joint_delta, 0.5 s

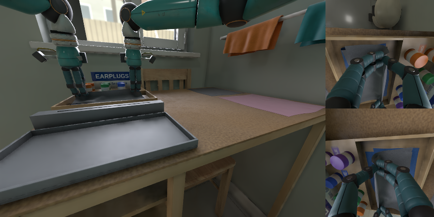R joints 117 42 -73 71 -96 85 53, 651 -68 53, 18 1 -98, -98 -3 -18, 0, tips 0 -12 144, 12 0 145, -12 0 146. L joints 120 52 -84 79 -90 79 56, 643 123 48, 18 1 -98, 98 3 18, 0, tips 0 14 144, 12 1 145, -12 2 145. Torso joints 339. Base. Head -19 19. Camera 178 -30 122, 90 -31 -32, -32 -95 0

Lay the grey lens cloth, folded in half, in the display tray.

R495474494442484477470500t500515492i500490495m500487493 L489474497442488484466500t500486494i500511494m500512493 E501500
